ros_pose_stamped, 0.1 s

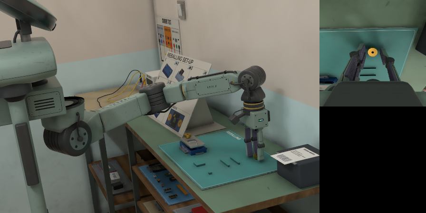R 800 -104 29, 0 0 -100, -1 -100 0, 40. Camera 111 -1446 638, 26 92 -27, 95 -30 -11
pose: {position: {x: 0.8004, y: -0.1044, z: 0.0288}, orientation: {x: 1.000, y: -0.003, z: 0.002, w: 0.002}}
gripper: {position: 0.0397}

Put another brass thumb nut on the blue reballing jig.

pose: {position: {x: 0.8004, y: -0.1045, z: 0.0298}, orientation: {x: 1.000, y: -0.003, z: 0.002, w: 0.002}}
gripper: {position: 0.0207}
